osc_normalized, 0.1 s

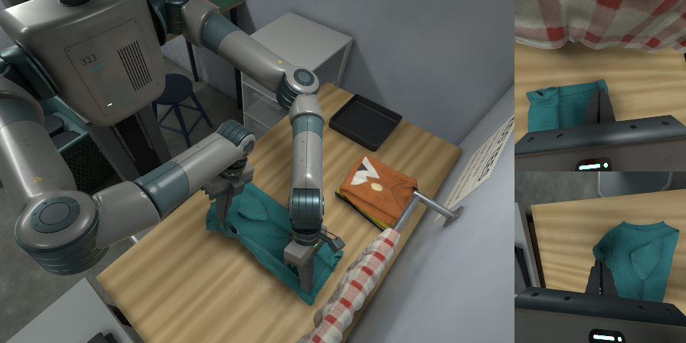R 514 -41 907, -1 -29 -96, 14 95 -29, 3. L 798 -11 823, 36 -28 -89, 1 -95 30, 3. Base. Camera 822 -233 1608, -38 43 -82, 75 67 0

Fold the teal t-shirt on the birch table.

[-0.004, 0.096, -0.032, -0.054, -0.001, 0.011, 0.92, -0.003, 0.027, -0.003, -0.054, -0.003, 0.001, 0.91, 0.000, 0.000, 0.000]
